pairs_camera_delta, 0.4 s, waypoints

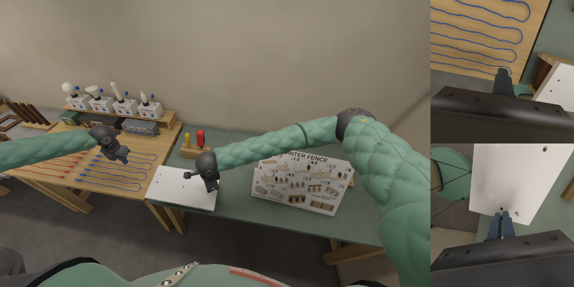R -26 199 747, 1 61 79, -33 -74 58, 6. L -466 92 834, 2 61 79, 98 13 -12, 0. Base. Camera 862, 0 -68 -74

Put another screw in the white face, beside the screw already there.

R: position x=+2 y=+1 z=-1 grip=-6 | L: position x=+1 y=+0 z=+0 rotation rx=+0.1 ry=+0.0 rz=+0.0 | base forward=+0 left=+0 turn_left=+0.0
